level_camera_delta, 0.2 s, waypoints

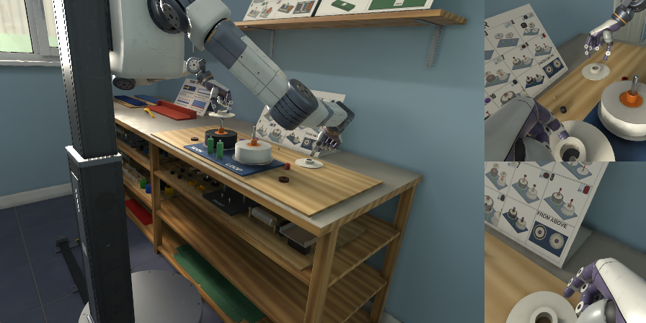R 308 340 1129, -36 90 25, 57 0 82, 34, tips 15 13 124, 15 80 125, 6 43 74, -10 40 66, -21 39 60. L -74 228 1283, 8 90 -43, -98 0 -18, 20, tips 16 -23 124, 16 -71 125, 6 -45 64, -10 -42 57, -22 -42 52. Base. Camera 1208, 2 33 94, 100 -5 0

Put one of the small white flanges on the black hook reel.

R500500500500500500499t500501500i500500500m500500500r500500499l500500500 L500500500500500500485t501493499i501507498m500501501r500499499l500500500 B500500500
